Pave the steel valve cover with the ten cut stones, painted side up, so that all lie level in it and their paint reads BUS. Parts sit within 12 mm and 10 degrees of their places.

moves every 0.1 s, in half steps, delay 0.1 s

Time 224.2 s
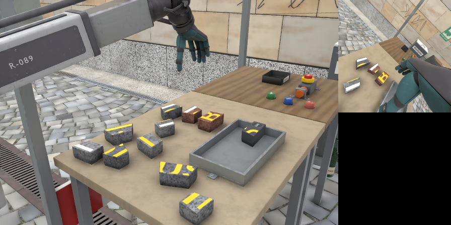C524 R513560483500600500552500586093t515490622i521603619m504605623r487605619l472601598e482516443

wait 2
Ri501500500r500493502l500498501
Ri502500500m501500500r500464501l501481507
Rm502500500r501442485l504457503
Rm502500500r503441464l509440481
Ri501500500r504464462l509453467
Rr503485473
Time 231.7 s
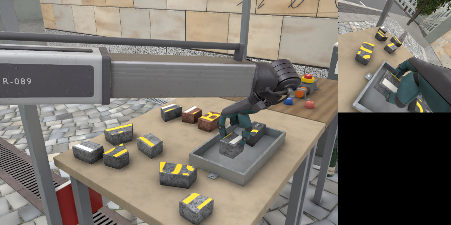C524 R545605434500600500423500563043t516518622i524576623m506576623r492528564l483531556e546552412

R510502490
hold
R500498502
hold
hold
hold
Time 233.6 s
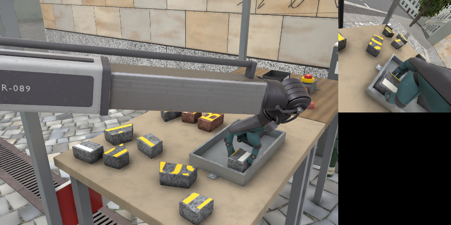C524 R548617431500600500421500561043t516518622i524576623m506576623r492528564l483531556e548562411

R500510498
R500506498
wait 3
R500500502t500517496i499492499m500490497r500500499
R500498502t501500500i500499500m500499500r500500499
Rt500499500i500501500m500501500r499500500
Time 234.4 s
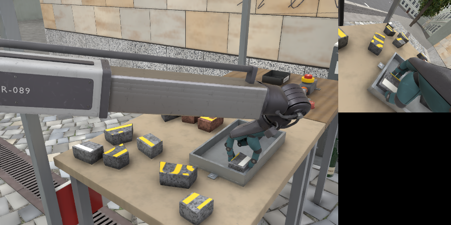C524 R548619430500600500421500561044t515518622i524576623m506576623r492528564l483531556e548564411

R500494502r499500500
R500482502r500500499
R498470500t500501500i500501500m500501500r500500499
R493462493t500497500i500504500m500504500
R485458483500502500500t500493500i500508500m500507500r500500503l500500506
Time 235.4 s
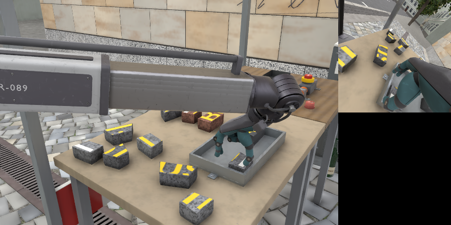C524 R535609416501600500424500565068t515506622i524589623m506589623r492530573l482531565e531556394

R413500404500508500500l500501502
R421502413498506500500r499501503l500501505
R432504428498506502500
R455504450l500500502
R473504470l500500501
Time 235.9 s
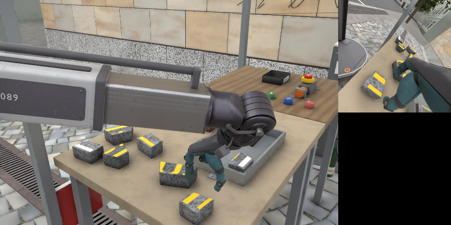C524 R514610393500600500428500570068t515506622i524589623m506589623r491532578l482532570e511555375

R488504488l500500501
hold
hold
hold
hold
R502518502500502500500
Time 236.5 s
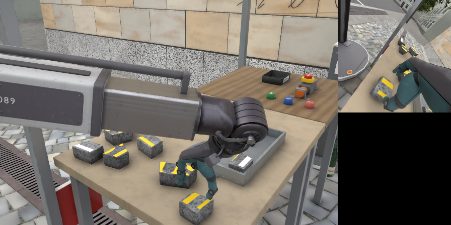C524 R511610390500600500428500569068t515506622i524589623m506589623r491532578l482532570e510556373

R502538500500504500500
R502544500
R502540500t500502500m500499500
R500530502t500505500i500496500m500495500
R500518502t500509500i500493500m500492500
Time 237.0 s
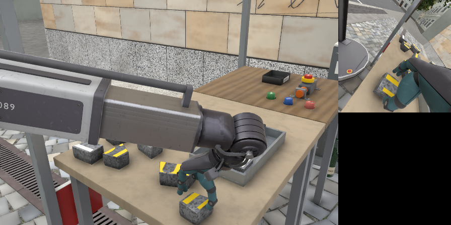C524 R512620390500600500429500571067t515507622i524589623m506588623r491532578l482532570e510564373

Rt500510500i500491500m500490500
Rt500508500i500490500m500489500
Rt500494500i500489500m500499500
Rt501502499i499498500m500496498
Rt502518497i499494500m499491497r501499496l501500497
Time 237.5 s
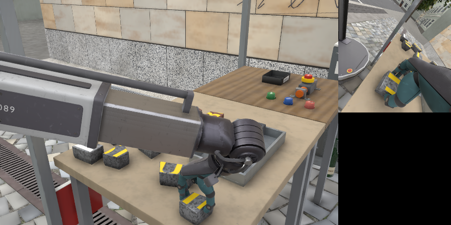C524 R512621390500600500429500571054t515510622i524578623m507580624r491532578l482532570e510565373

Rt503532493i498490499m499485496l502499496
R502498502t502532492i499486499m499484496r500499496
R501484504t502533490i499483497m500481495r500499496l501499496
R502464511r500499496l501499496
R506442530r500499496l501500496
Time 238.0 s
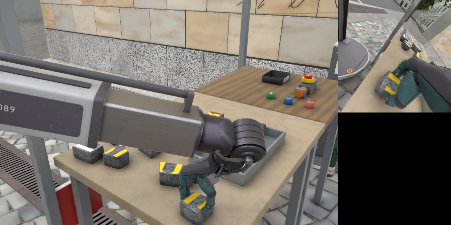C524 R512619390500600500429500571050t515514622i524579623m506579623r492530574l483531564e510562373

R512430553500498500500i498483498m499480495r500499496l501500496
R519434581500496500500r500499496l501500497
R523452602500494500500t502532490r500499496l500500497
R526474617500494500500r500499496
R529492626500494500500
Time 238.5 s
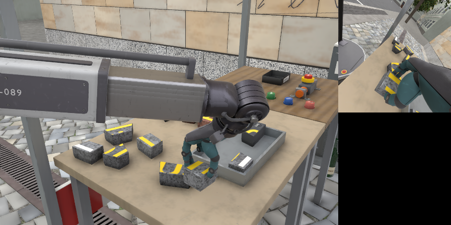C524 R516605409500600500427500568050t516514622i524579623m506579623r492529568l484531559e516551393

R530498628502494500500t501532490r500500496l500500499
R529500624502494500500
R526502609
R521506594500496498500
R514506564
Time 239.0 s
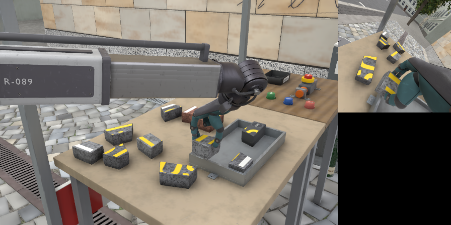C524 R524605440500600499424500565050t515515622i524579623m506579623r492528565l483531557e524552420

R511506539502498500500
R505502517
hold
hold
R500498500
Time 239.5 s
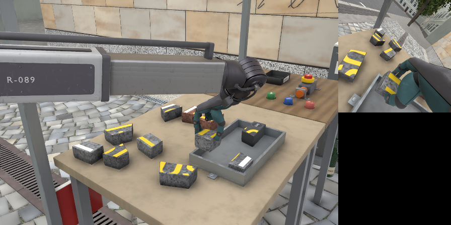C524 R525606448499600500423500563050t515515622i524579623m506579623r492528565l483531557e526553424

hold
hold
hold
R502498500
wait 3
R500502498
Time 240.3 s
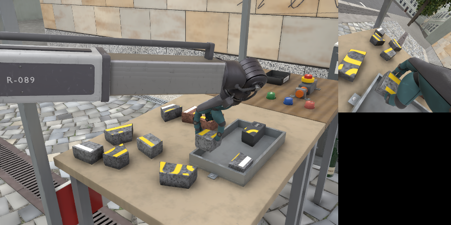C524 R526606448500600500423500563050t515515622i524579623m506579623r492528565l483531557e526553424

R500508498500498500500
R500514498
R500518500
R500524500
R498526502
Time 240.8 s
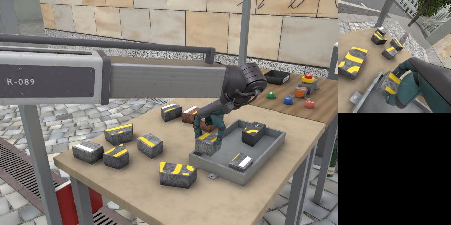C524 R526611447499600500422499563050t515515622i524579623m506579623r492528565l483531557e527557424

R496526501
R496524501
R496520501
R494518501
R496512501
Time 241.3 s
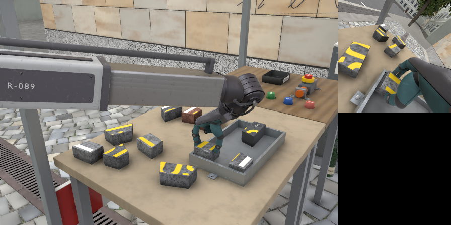C524 R524618447499600500422499563050t515515622i524579623m506579623r492528565l483531557e526563424

R498506502t500532490r500501498
hold
hold
hold
R500500502t501517497i499491500m500489498r500500499
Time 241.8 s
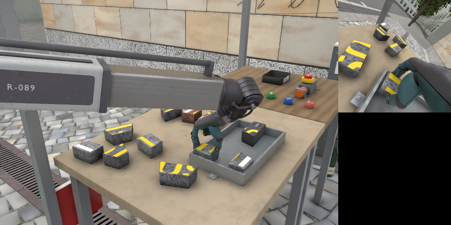C524 R524619447499600500422499563050t513515622i524579623m506579623r492529564l483531557e525564424

R500498502t501500500i500501500m500499500r500500501
Rt501500500m500501500r500500501
R500494500t500500499r500500499
R500482500i500501500m500501500r500500499
R498470502t499500500i500501500m500501500
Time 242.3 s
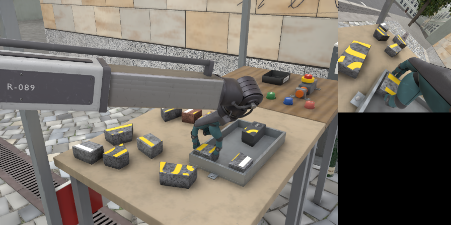C524 R524617447500600500422499563054t514513622i524581623m506581624r493529565l483530557e525562424

R491460506t500495500i500505500m500505500r500500501
R479460512500504500500t501493500i500508500m500507499r499500505l500499505
R456472526500508500500t501494500i500507500m500507500r499501509l500501508
R431488540500512500500t501497500i500503500m500504500l500501506
R406500553500514500500r499502506l500502508
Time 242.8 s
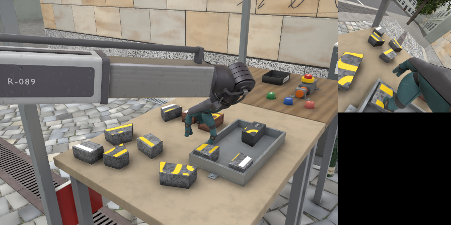C524 R515609452500600500426500567069t514506622i524589623m506589623r492530573l483531563e516555427

R391502560500518500500t501500500r500501503
R384500565500520500500r500501503l500501505
R384498565500520500500
R384500565500520500500r500500501l500501502
R384500565502518502500
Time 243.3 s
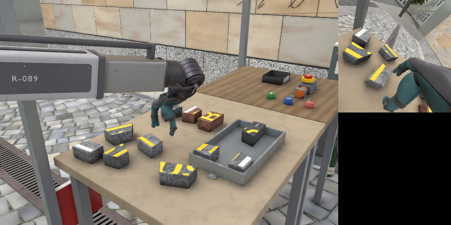C524 R485609469501600499438501579069t515506622i524589623m506590623r492531578l482532569e484555436

R384500565502518502500
R386500564502520500500l500500501
R397502558502518500500
R413504548502514500500
R440504535502510500500
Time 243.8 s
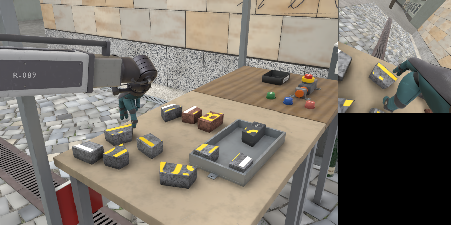C524 R457610484500600499452501587069t515506622i524589623m506590623r492531578l482532570e456554445

R465504522502506500500
R486504511
hold
hold
R502500500
R502504500
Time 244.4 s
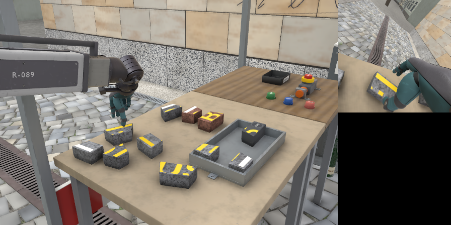C524 R452610487500600500454500589069t515506622i524589623m506590623r492531578l482532570e451555446

R502520498
R502536498
R502542500500502500500
R502542500t500502500m500499500
R502532500t500505500i500497500m500495499
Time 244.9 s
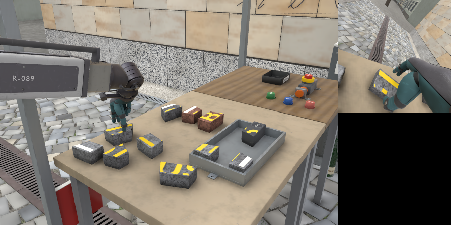C524 R452618487500600500455500589069t515506622i524589623m506590623r492531578l482532570e452562446

R502518500t500508500i500493500m500492499
R502508500t500510500i500491500m500490500
Rt500508500i500490500m500489500
Rt499500500m500499500
Rt500507499i499496500m500495499r500500498l501500499
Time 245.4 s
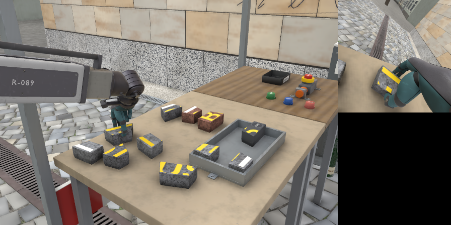C524 R452621487500600500455500589053t515512622i524580623m506581623r492531578l482532570e452564446

Rt502521495i499490499m500489497r500499496l501499497
Rt503531492i498485499m500484496l502499496
Rr500499496l502499496
Rt503532491i499481498m499480495r500499496l502499496
R502492500r500499496l501499496
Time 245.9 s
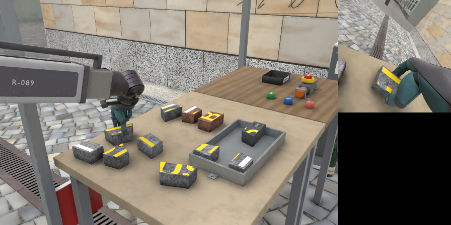C524 R452621487500600500455500589050t515515622i524580623m506580623r492530574l484531565e452564446

R504476499500498502500r500499496l501499496
R516454493500496502500t502533490r500499496
R531436486500490500500m500482495r500499496l500500498
R556428474500482500500r500499496l500500498
R581436463500476500500
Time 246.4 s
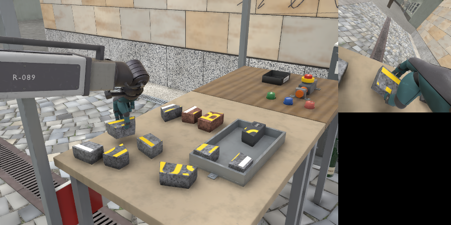C524 R459609484500600500448500585050t516514622i524579623m507579623r492528569l484530559e459554445

R598458456500472500500r500500496l500501499
R607482451500468500500
R603494451498468500500
R592500457498472500500r500500497l500501499
R569500469498478500500
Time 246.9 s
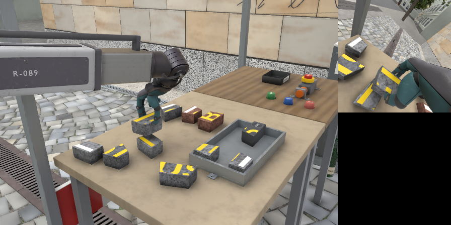C524 R484604471500600500427500569050t515514622i524579623m507579623r492528565l483531557e486551441

R545500480500486500500
R525500488500492500500
hold
hold
hold
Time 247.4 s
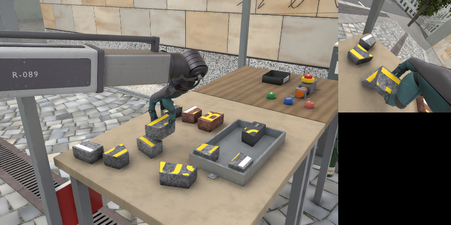C524 R490605468500600500422500563050t515514622i524579623m507579623r492528564l483531556e493551440

B501497500
B506487500
B512474500
B517461500
B520452500
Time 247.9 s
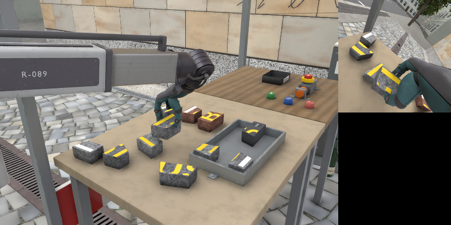C524 R501605467500600500423500563050t515514622i524579623m507579623r492528564l483531556e504552439

Rt503534489r499501499 B523446500
B524445500
B523448500
Rt503533490 B521453501
B517463501
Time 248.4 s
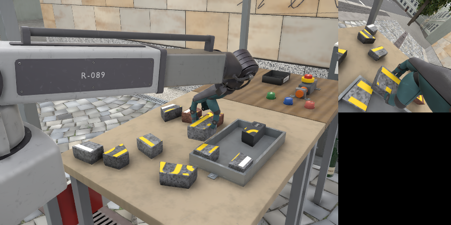C524 R530605463500600500422500563050t515514622i524579623m507579623r492529564l483531556e534552435

B511476500
B504489500
hold
hold
hold
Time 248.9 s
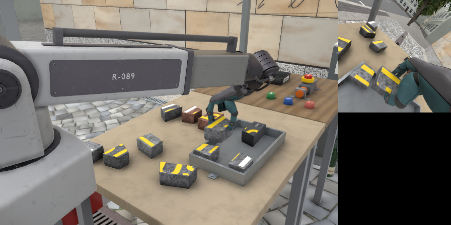C524 R537605462500600500422500563050t516514622i524579623m507579623r492529564l483531556e540551434

hold
hold
hold
hold
R502506500
R506514503
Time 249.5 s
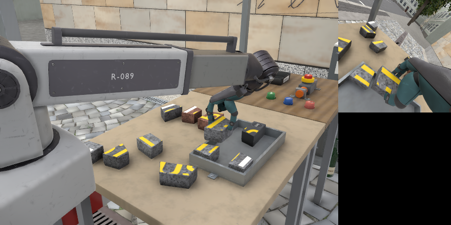C524 R537605462500600500422500563050t516514622i524579623m507579623r492529564l483531556e540552434

R504520503
R502522500
R500522500
R500522500
R498524502
